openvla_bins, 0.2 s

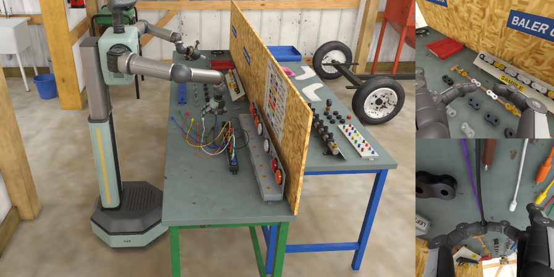R 48 -152 2294, -9 55 83, -99 -9 -4, 7, tips 0 -15 129, 23 81 144, 0 10 131, -23 86 142. L -16 -580 2710, 70 15 70, 61 38 -69, 25, tips 0 23 129, 23 -102 129, 0 -20 131, -23 -103 129. Base. Camera 1057, 0 -87 -49

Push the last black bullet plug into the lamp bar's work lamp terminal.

128 130 128 128 128 128 0 128 131 125 128 126 128 128 125 123 128 127 129 128 128 128 128 128 128 51 128 128 128 128 128 128 128 128 128 128 128 128 128 128 128
